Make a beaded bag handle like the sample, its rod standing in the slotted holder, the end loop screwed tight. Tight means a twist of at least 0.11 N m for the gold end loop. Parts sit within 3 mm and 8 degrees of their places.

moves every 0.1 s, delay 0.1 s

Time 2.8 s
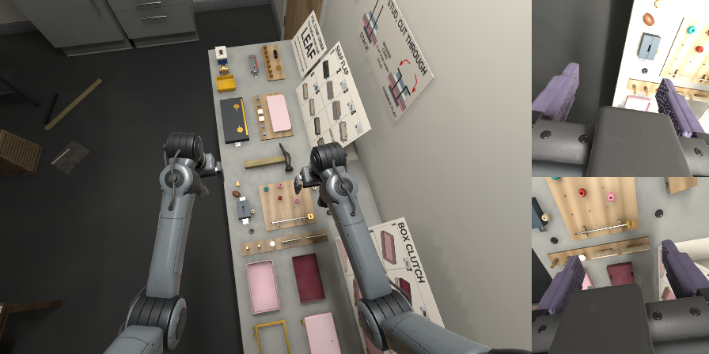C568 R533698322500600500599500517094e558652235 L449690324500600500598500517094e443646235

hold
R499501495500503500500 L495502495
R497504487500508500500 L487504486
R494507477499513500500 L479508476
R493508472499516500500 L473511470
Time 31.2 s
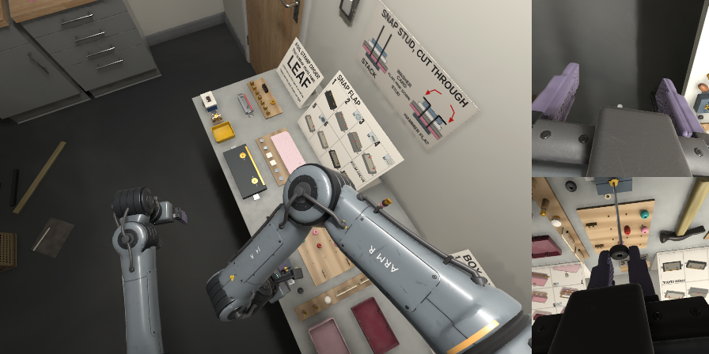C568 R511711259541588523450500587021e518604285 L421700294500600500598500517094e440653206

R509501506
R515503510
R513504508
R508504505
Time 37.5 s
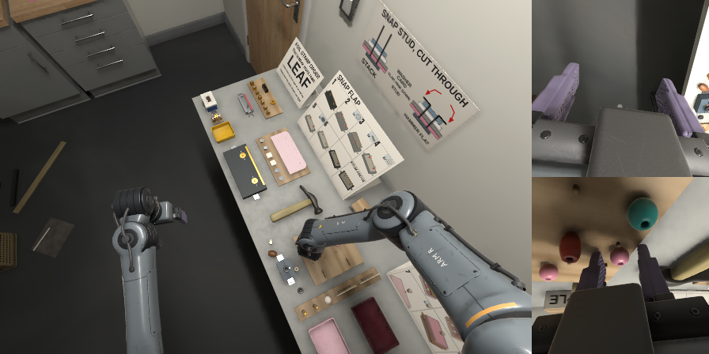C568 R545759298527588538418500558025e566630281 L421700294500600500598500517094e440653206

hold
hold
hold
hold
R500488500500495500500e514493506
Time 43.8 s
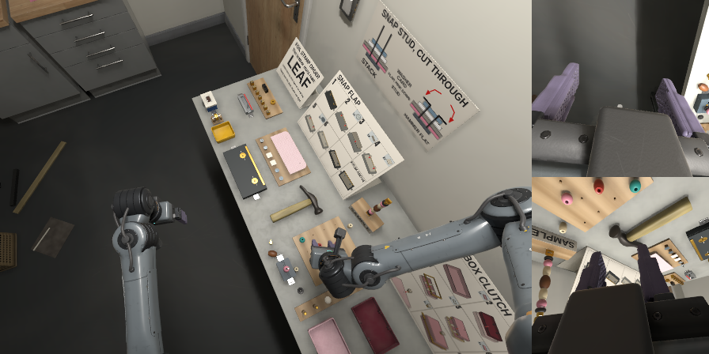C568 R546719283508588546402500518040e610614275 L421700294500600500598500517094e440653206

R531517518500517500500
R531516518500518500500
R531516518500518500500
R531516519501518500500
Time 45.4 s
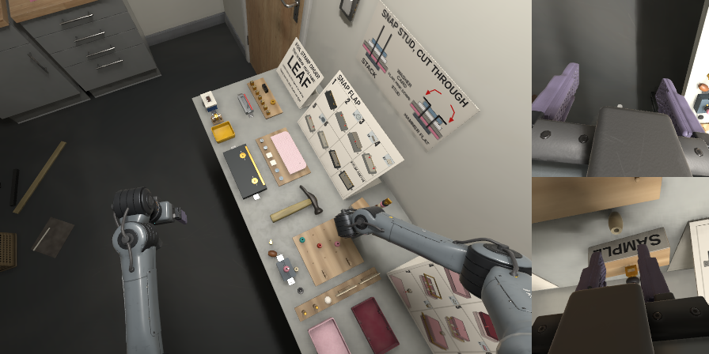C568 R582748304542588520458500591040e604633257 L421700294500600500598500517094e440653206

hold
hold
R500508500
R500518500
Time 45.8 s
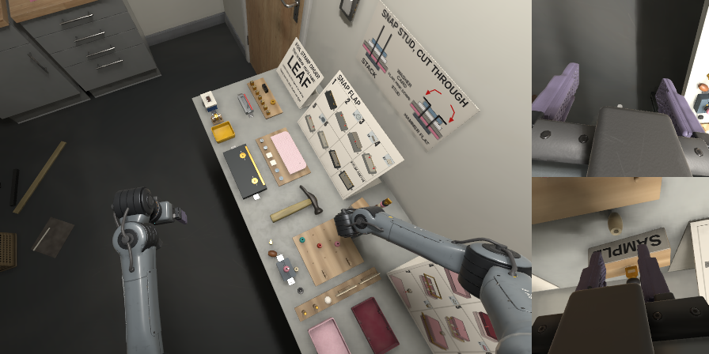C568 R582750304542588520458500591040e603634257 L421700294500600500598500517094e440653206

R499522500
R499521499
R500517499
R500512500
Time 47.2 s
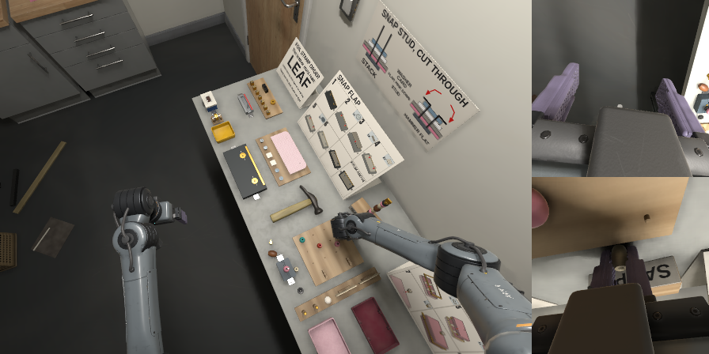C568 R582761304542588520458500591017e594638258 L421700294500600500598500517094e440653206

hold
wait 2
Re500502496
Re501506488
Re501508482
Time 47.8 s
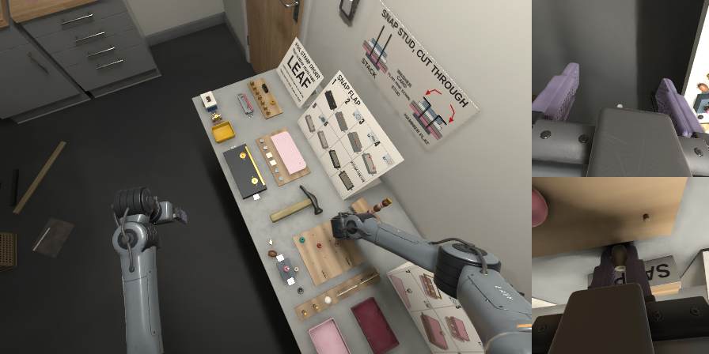C568 R581761304542588520458500591017e595639256 L421700294500600500598500517094e440653206

Re500509481
Re499508482
Re497508482
Re495509482
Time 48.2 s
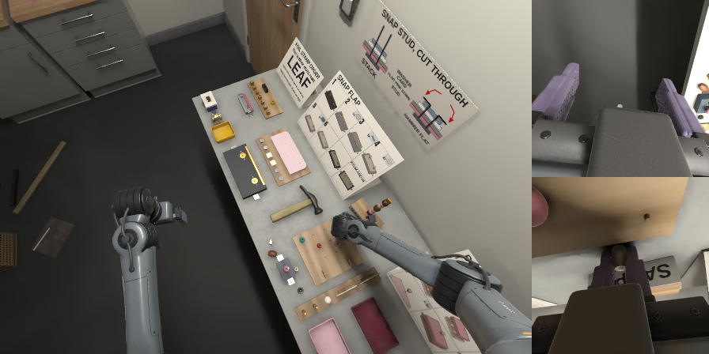C568 R582761304542589520458500591017e594643247 L421700294500600500598500517094e440653206

R500498500e496508483
R500487500500499499500e508501486
R499475500500498499500e520494489
R495464496500496500500e527490488
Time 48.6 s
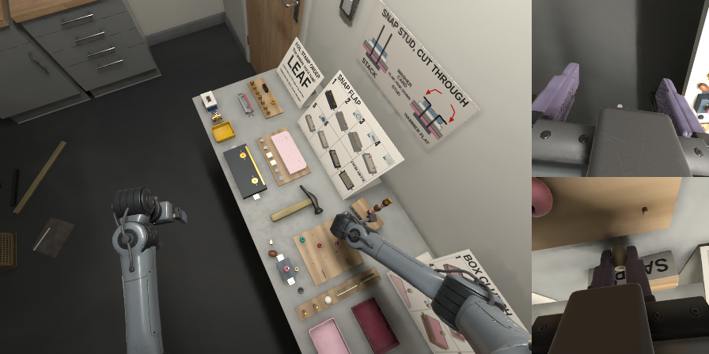C568 R581753304542588521456500590017e598643241 L421700294500600500598500517094e440653206

R486459491500495500500
R475464483500496500500
R465472478500496500500
R461476475500496500500
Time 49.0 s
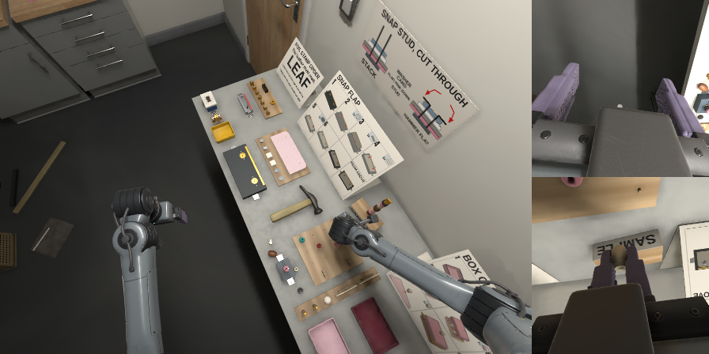C568 R569738296540588524449500586017e606639236 L421700294500600500598500517094e440653206

R461476475500497500500
R460476475500497500500
R460477475500496500500
R461477475500496500500
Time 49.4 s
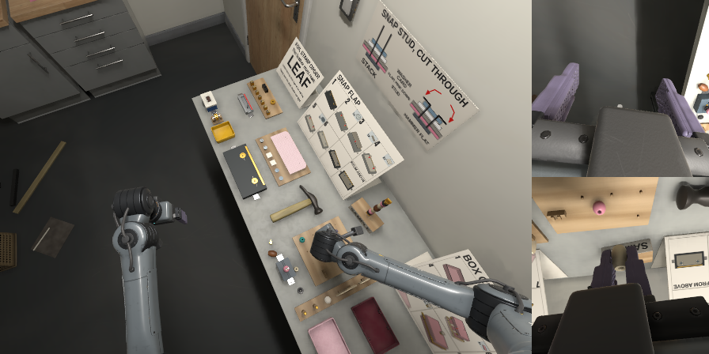C568 R553728286539588526445499584017e606639240 L421700294500600500598500517094e440653206

R461476475499497499500
R461476475499497499500
R461477475500496500500
R461477475500496500500
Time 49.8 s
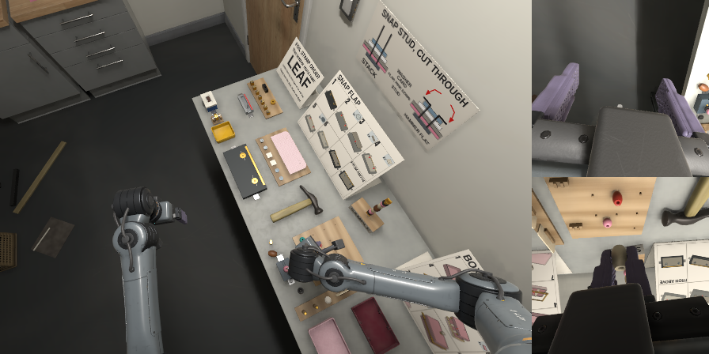C568 R536717275538588528441499580017e600641245 L421700294500600500598500517094e440653206

R461478475500497500500
R459485475500497500500
R459492475499497500500
R466498479
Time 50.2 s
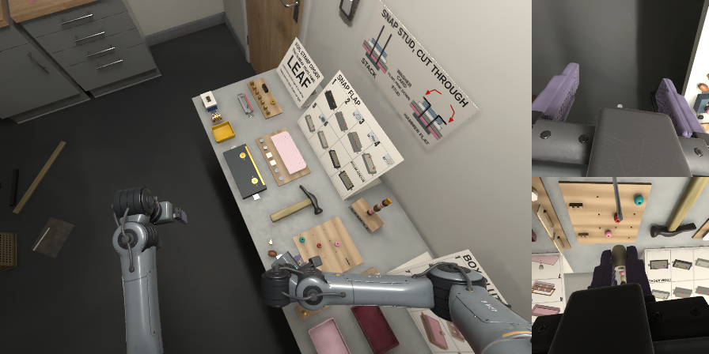C568 R518710263536588530437500577017e587645248 L421700294500600500598500517094e440653206

R476501484500499500500
R488502492
hold
R500500500
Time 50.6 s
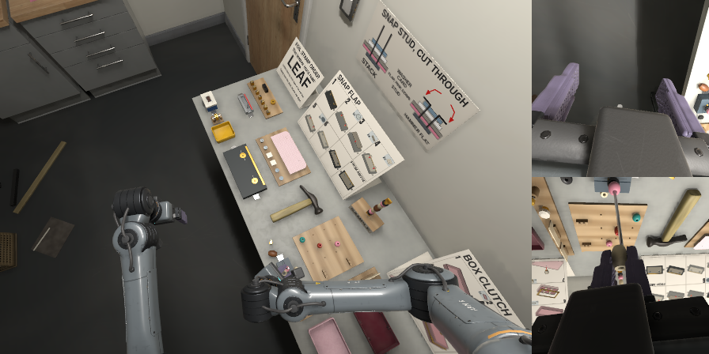C568 R511711259536588530436500577017e581647247 L421700294500600500598500517094e440653206

hold
R501500500
R506502505
R510503511
R509504510
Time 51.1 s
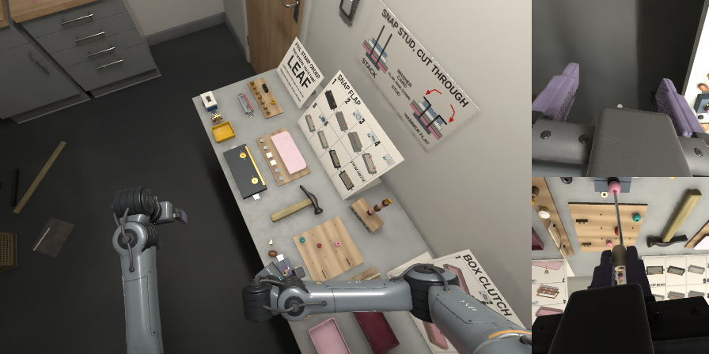C568 R513711261536588530436500577017e583647248 L421700294500600500598500517094e440653206

R506504506
R503505502
R501506501
R500508500
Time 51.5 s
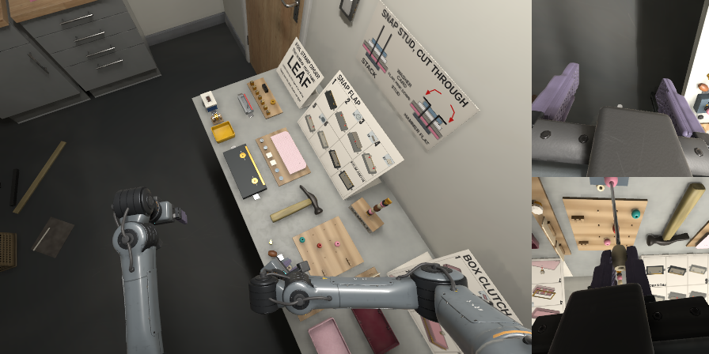C568 R515714263536588530436500577017e584646248 L421700294500600500598500517094e440653206

R499509500
R500515500
R501522500
R501530500
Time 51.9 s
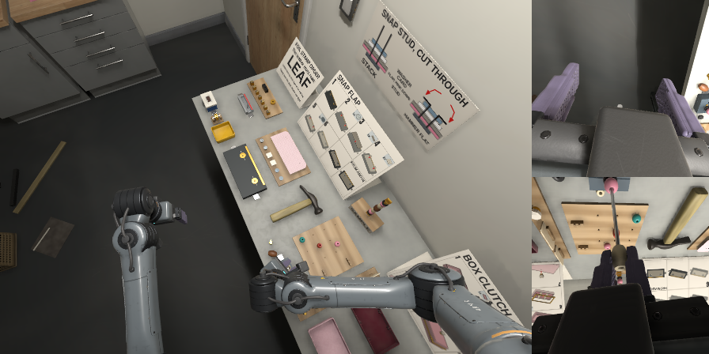C568 R515719263536588530436500577017e582647247 L421700294500600500598500517094e440653206

R500535500
R500537500
R501536500500500500524
R501529500
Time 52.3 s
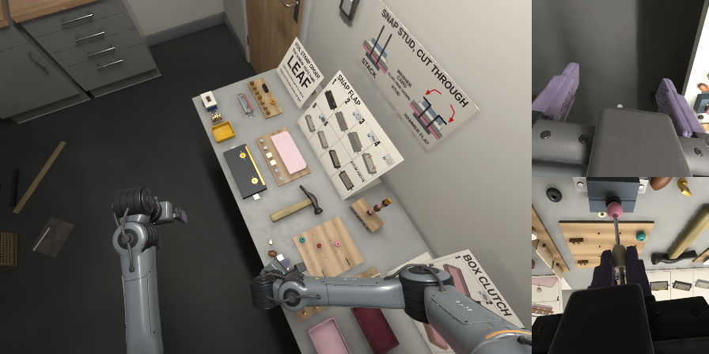C568 R516737263537588531436500577017e577648247 L421700294500600500598500517094e440653206

R500522500
R500512500
hold
hold
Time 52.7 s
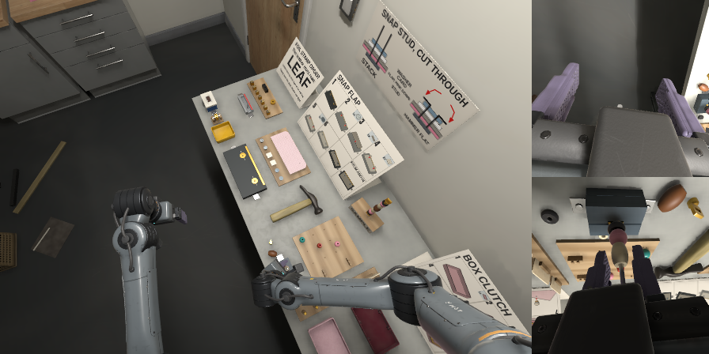C568 R516743263537588531436500577041e574649246 L421700294500600500598500517094e440653206

hold
hold
hold
R500487500
R500473500
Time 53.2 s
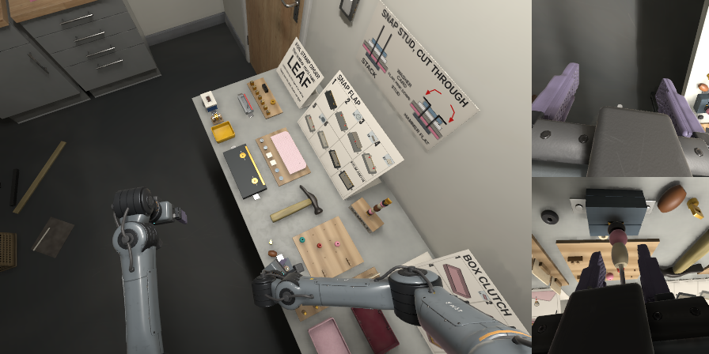C568 R516740263536588530436500577041e575649247 L421700294500600500598500517094e440653206

R500462501
R500454500
R500450500500500500500e517495504
R499451502499501500500e512496503
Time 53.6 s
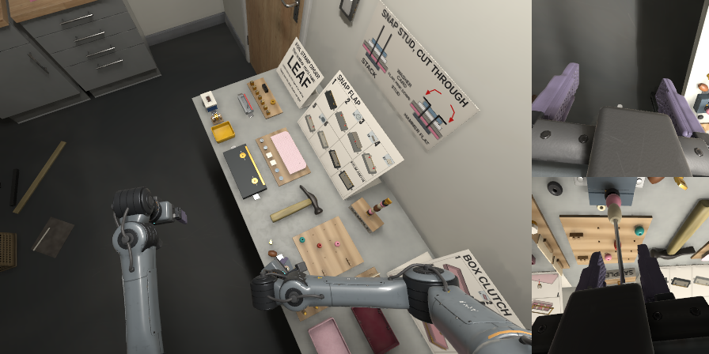C568 R516721263536588530436499577041e583647248 L421700294500600500598500517094e440653206

R490461511498504502500e501501496
R481475519496508505500e489506490
R479494519495511507500e485509484
R484511515495513508500e485509480
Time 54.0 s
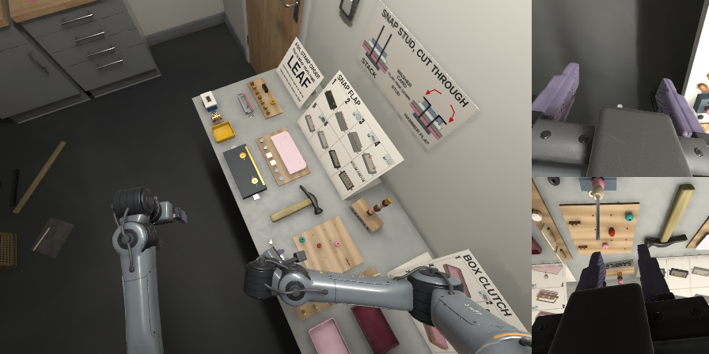C568 R509710270532592521445500583041e580649243 L421700294500600500598500517094e440653206

R488519511495513509500
R490522510495513510493
R491523509496514510500
R490523509497514510500
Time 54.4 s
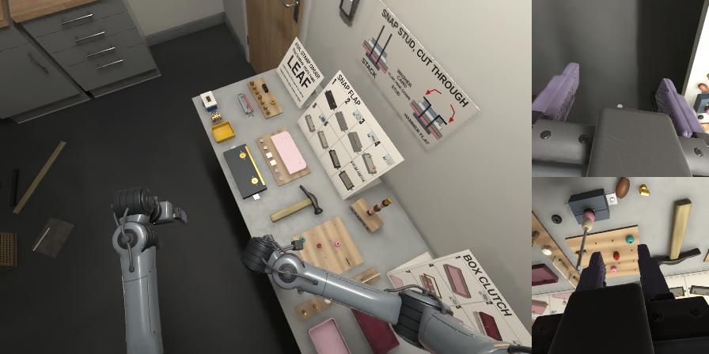C568 R504719274521597508464501593041e574652232 L421700294500600500598500517094e440653206

R490523510498513511500
R490522510498513511500
R490522509498514511500
R490522510499514511500
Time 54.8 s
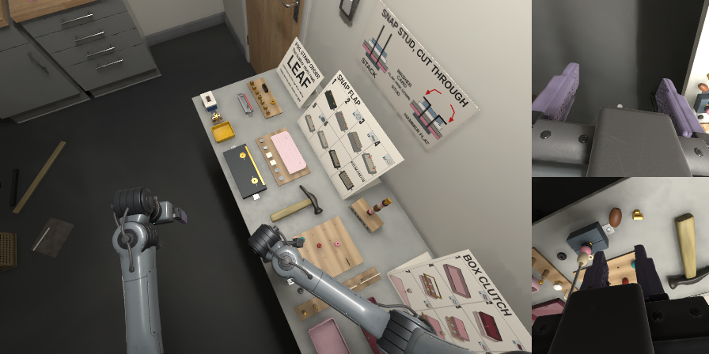C568 R500729279506600501485500599034e564653222 L421700294500600500598500517094e440653206

R492523508500513511500
R495524505500513511500
R502527496501513511500
R509528489501513511500
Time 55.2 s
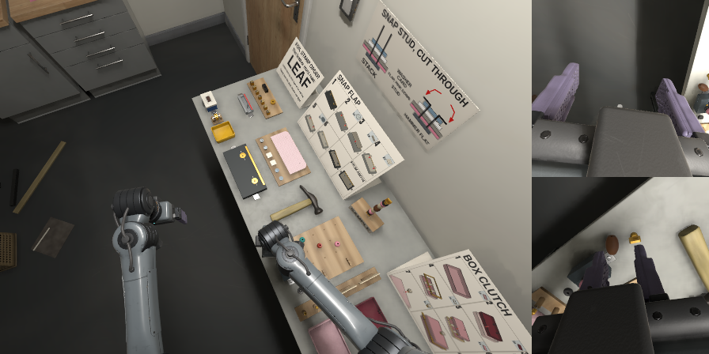C568 R499742279487599501508500600034e556653213 L421700294500600500598500517094e440653206

R511523488501510509500
R507516492501507506500
R503508497501504503500
hold
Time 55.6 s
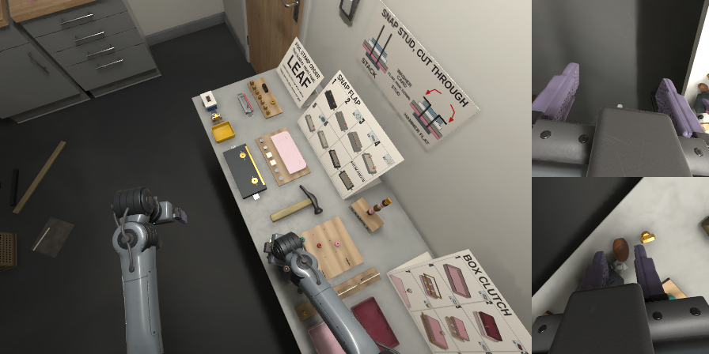C568 R501748276479598503517500599034e554652206 L421700294500600500598500517094e440653206

hold
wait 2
Re514502508
Re525504515
Re526503518
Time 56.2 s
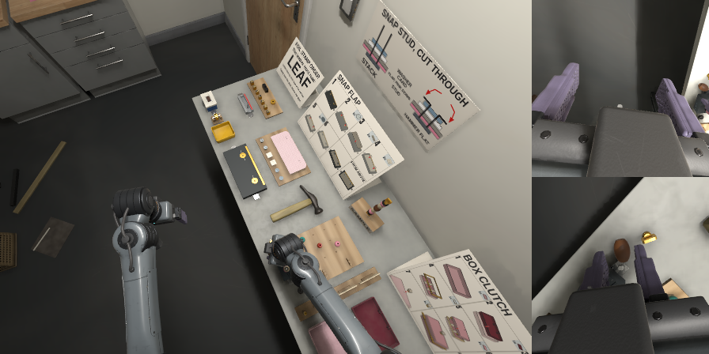C568 R501748277480598504517500599034e559653209 L421700294500600500598500517094e440653206

Re524502519
Re522501521
Re521500522
Re520499524
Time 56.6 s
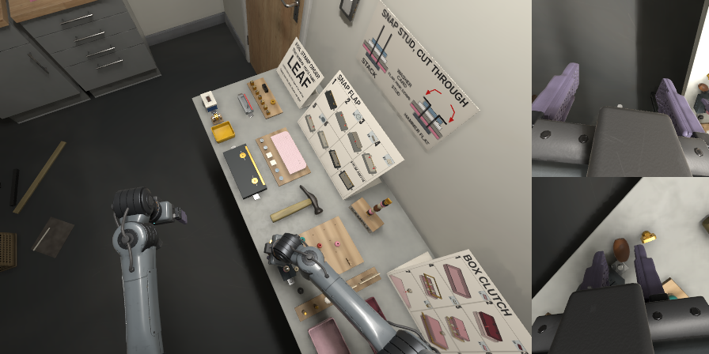C568 R501748277480598504517500599034e570653219 L421700294500600500598500517094e440653206

R500499500e518498524
R500488500e514498512
R500474500
R500462499
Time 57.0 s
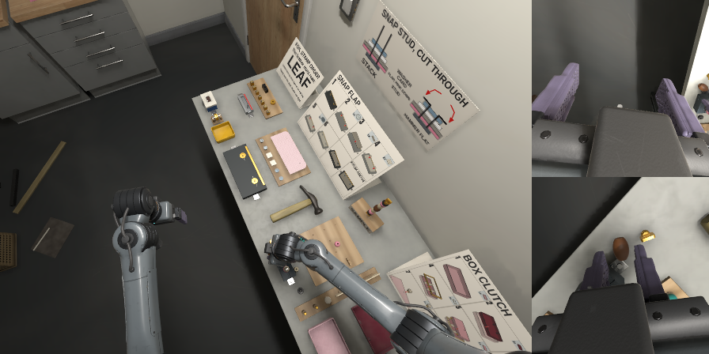C568 R501742276480598504517500599034e576652224 L421700294500600500598500517094e440653206

R499452500
R501449498500503498500
R503451495499506496500
R505464491498510494500
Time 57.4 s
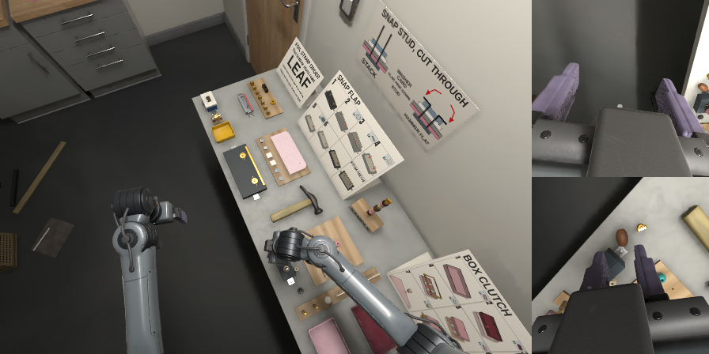C568 R502723276481598504520499598034e574652214 L421700294500600500598500517094e440653206

R507479489497514492500
R508487487497515491500
R507491487497515491500
R506494489497512493500
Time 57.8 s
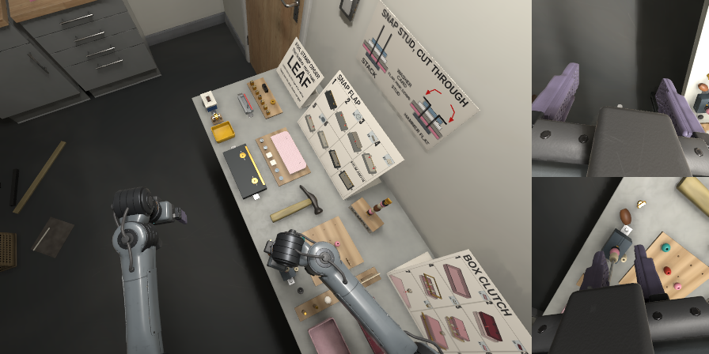C568 R505714271494600503540500592034e573652210 L421700294500600500598500517094e440653206

R504496492497511495500
R502498495498524498500
R500499499499540499500
R501500500500548500500
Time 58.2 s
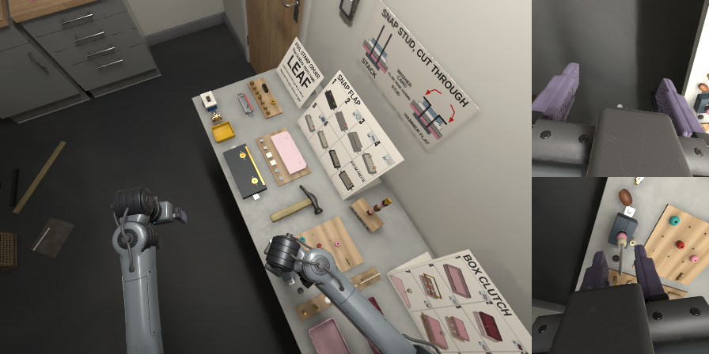C568 R506712268500600500567500574034e573652209 L421700294500600500598500517094e440653206

R500500500500550500500
R500500500500550500500
R499500500500550500500
R500500500500550500500
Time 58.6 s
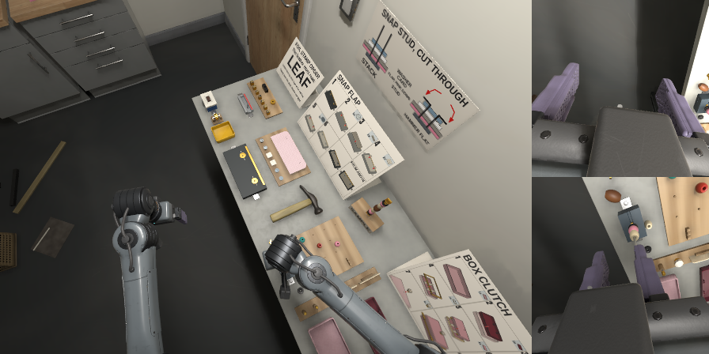C568 R506712268500600500600500506034e576651210 L421700294500600500598500517094e440653206

R500500500500549500500
R500500500500549500500
R500500501500548500500
R496501507500534500500
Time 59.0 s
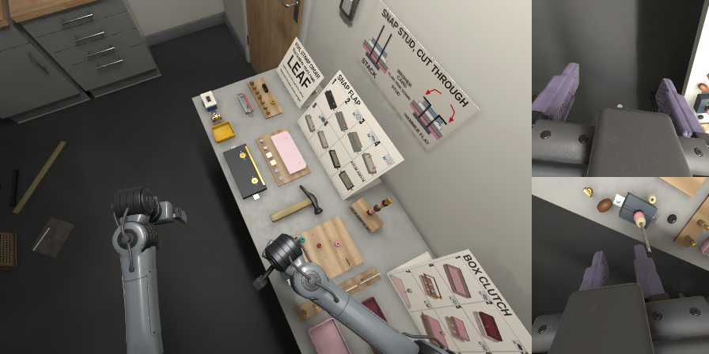C568 R506712268500600499576500435034e576652212 L421700294500600500598500517094e440653206

R491502515500519500500
R490509517501515500500
R491519513501517500500
R493524510500518500500
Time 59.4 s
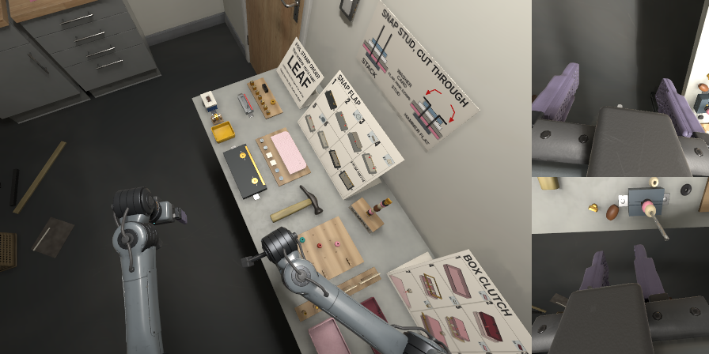C568 R503715273500600500549500413034e569653215 L421700294500600500598500517094e440653206

R492525510500518500500
R492526510500518500500
R493527509500518500500e479500502
R493526509500518500500
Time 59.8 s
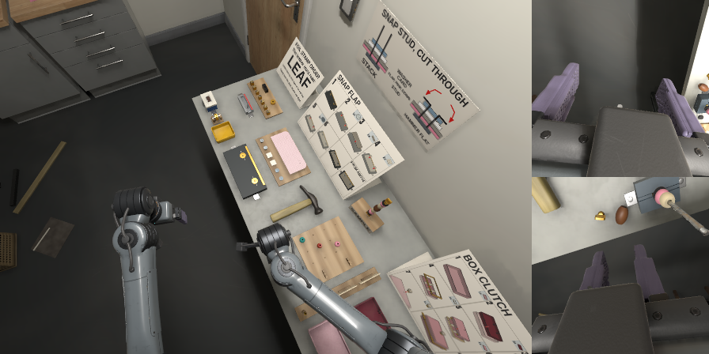C568 R499729278500600499519499402034e559653216 L421700294500600500598500517094e440653206

R494526509501518500500
R499529501501518500500
R508533492500517500500
R512529488500514500500
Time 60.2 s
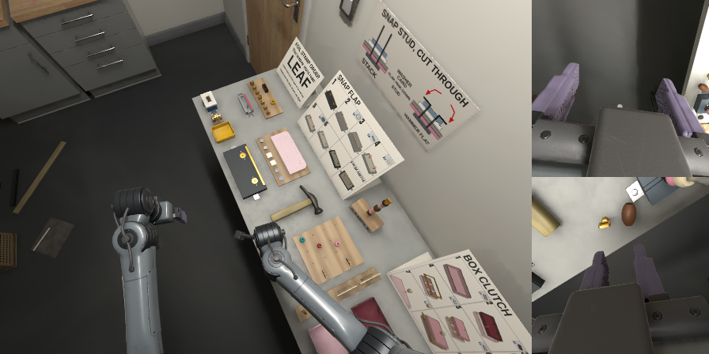C568 R499742279500600499491499400034e550652215 L421700294500600500598500517094e440653206

R509521489501510500500
R505511494501506500500
R502503498
hold
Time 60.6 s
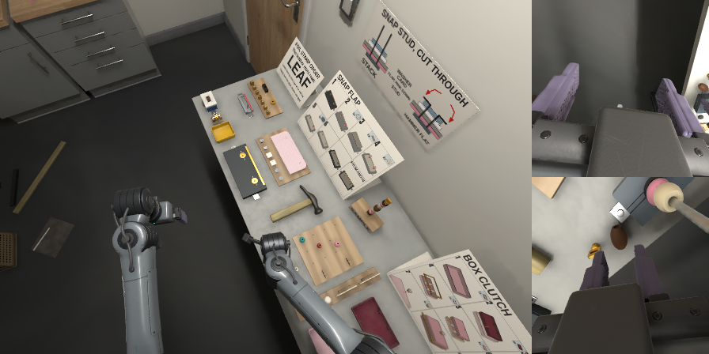C568 R502748276500600500481500402034e548652212 L421700294500600500598500517094e440653206

hold
R500513500500499500500
R501526501500498500500
R500525501500498500500
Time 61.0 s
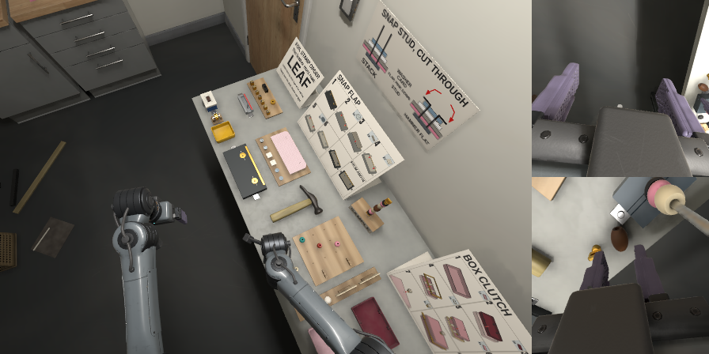C568 R502752276500600500482500402034e545652214 L421700294500600500598500517094e440653206

R500518500500498500500
R501513500e501500509
R500509500e503501507
Re502501503
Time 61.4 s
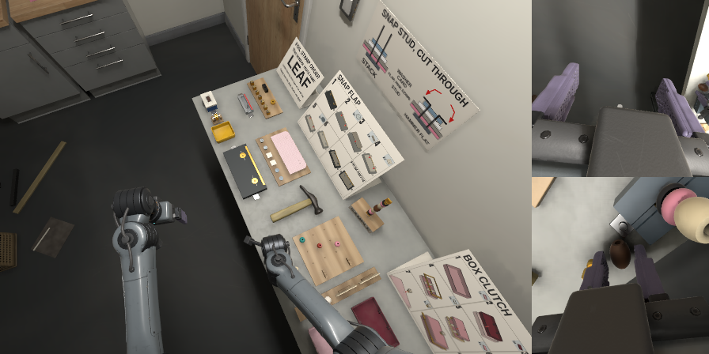C568 R502760276500600500484500401034e545652218 L421700294500600500598500517094e440653206

hold
hold
R501501500500500500467
hold
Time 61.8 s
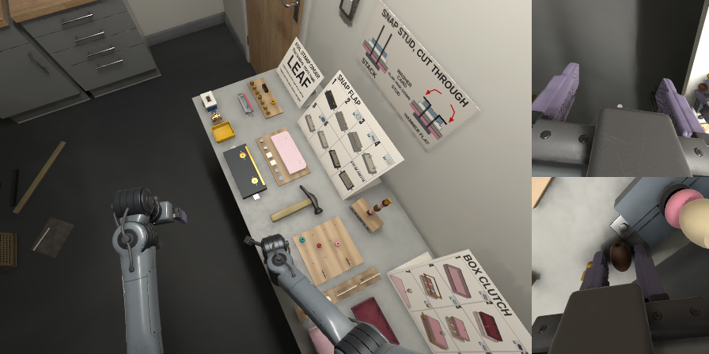C568 R502760276500600500484500401034e545652218 L421700294500600500598500517094e440653206

hold
hold
hold
hold
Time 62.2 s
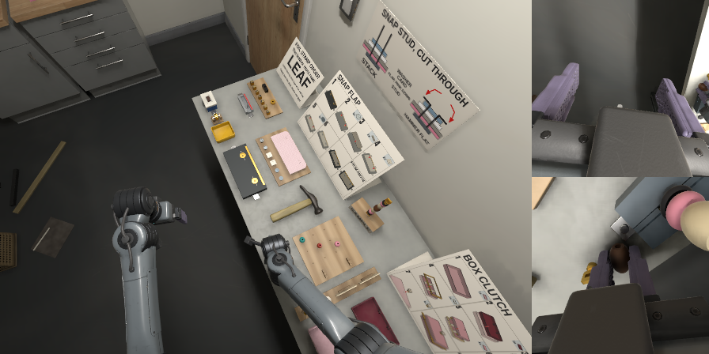C568 R502760276500600500484500401022e545652218 L421700294500600500598500517094e440653206

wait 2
Re504500502
Re512502506
Re518503508
Re518503510
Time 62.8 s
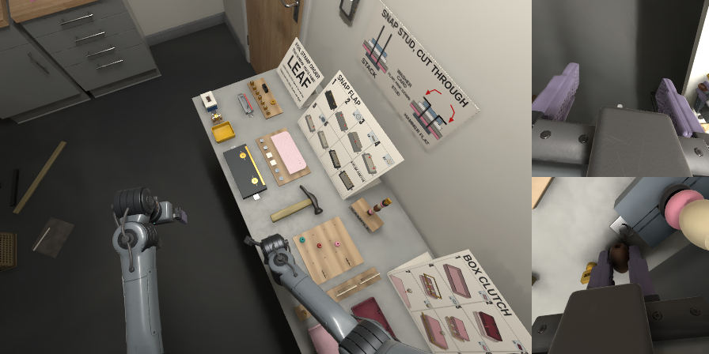C568 R502761276500600500484500401022e549653221 L421700294500600500598500517094e440653206

Re517502511
R499500500e516502512
R499496500500500502500e516501509
R498484502500501505500e516501495
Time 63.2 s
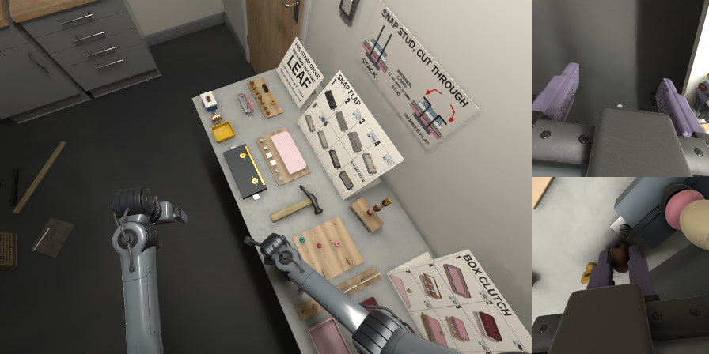C568 R502760276499600500484500401022e557653225 L421700294500600500598500517094e440653206

R496471504501502508500e515501481
R494460505502502511500e514500471
R493452506503503514500e509498464
R494451506503504516500e501496460
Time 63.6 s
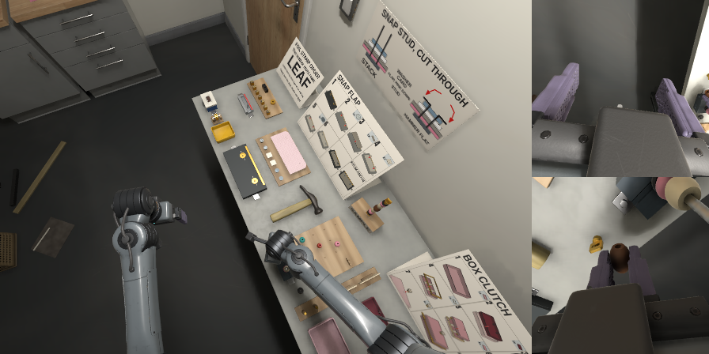C568 R499743279483598504480500402022e563653213 L421700294500600500598500517094e440653206

R496455505503504518500e491494460
R497461503504503518500
R499467502505504517500
R500473500504504517500
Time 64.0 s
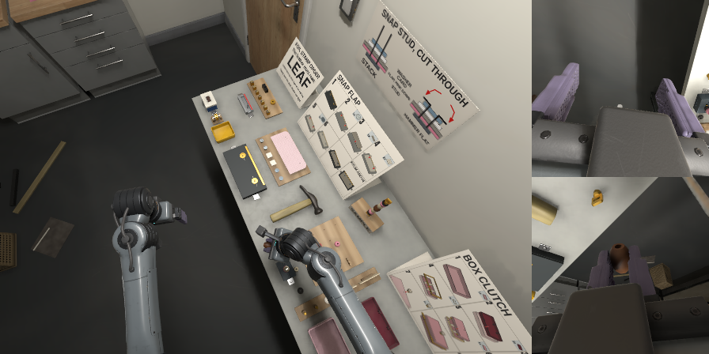C568 R498725280458590511475500403022e557650197 L421700294500600500598500517094e440653206

R501478498505504517500e483492481
R502482496505504517500e497494486
R504486495505503517500
R504488495505503518500
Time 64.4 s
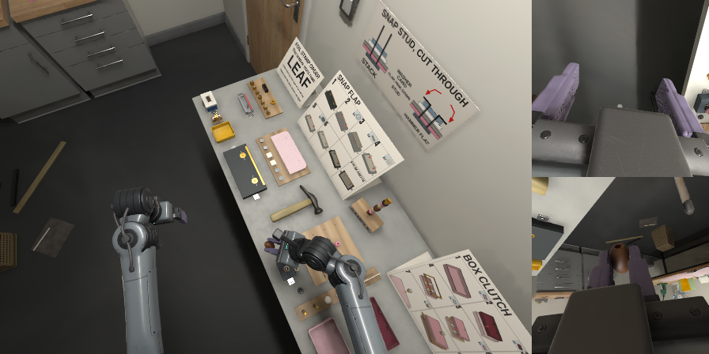C568 R499716278435573521469500405022e554647190 L421700294500600500598500517094e440653206

R504489494506504518500
R505489494506504517500
R505489494506504516500
R505489495506504516500
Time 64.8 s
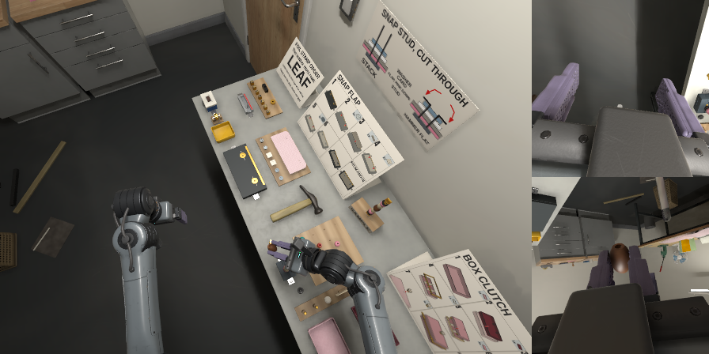C568 R501711276422555530464500407022e555645186 L421700294500600500598500517094e440653206

R505488494507503517500
R506488495507503517500
R506488495507504516500
R505488494508504516500
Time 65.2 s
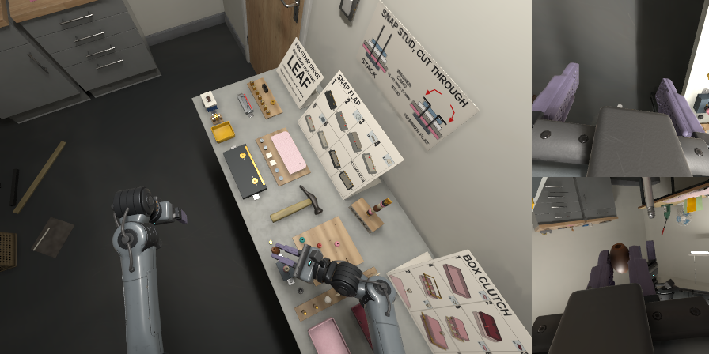C568 R504705273413526541458500409022e558645185 L421700294500600500598500517094e440653206

R506489493508503516500e514502502
R508489493508503516500e522503504
R510493491508504516500e525503508
R512504487508504516500e531505518
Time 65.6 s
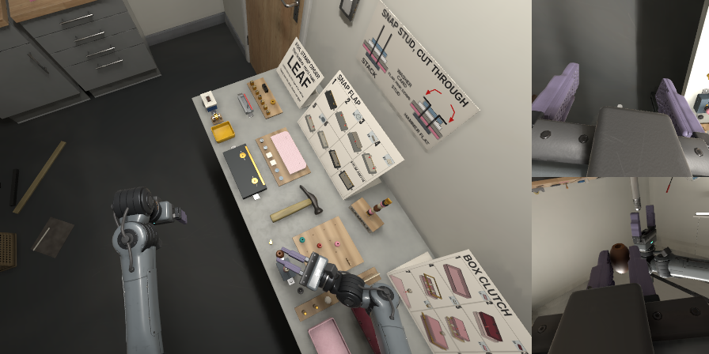C568 R508702269412499547453500412022e566646187 L421700294500600500598500517094e440653206

R515514484508503514500e536507529
R516517485506502510500e532507533
R513514489503502506500e522505529
R506508494501501503500e510502517
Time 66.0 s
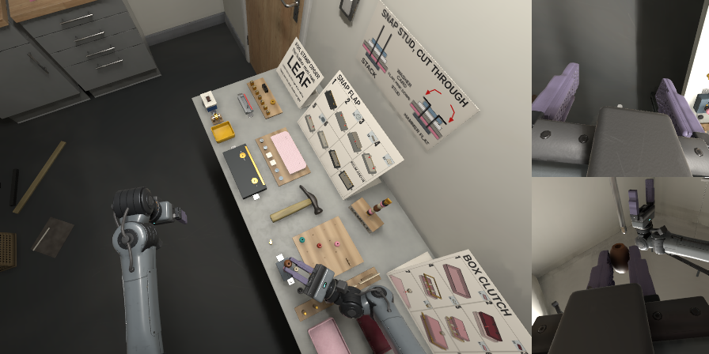C568 R513708264415484550450500414022e579649200 L421700294500600500598500517094e440653206

Re503501505
hold
hold
R496501498497500494500
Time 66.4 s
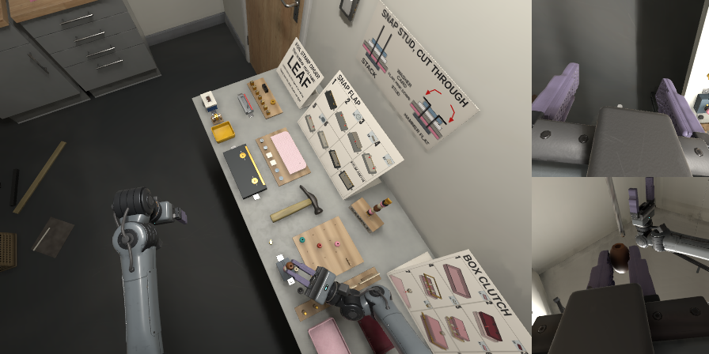C568 R513708263414484549450500413022e580649201 L421700294500600500598500517094e440653206

R495504496494500489500
R497506495495500492500
R499505499
R499505501
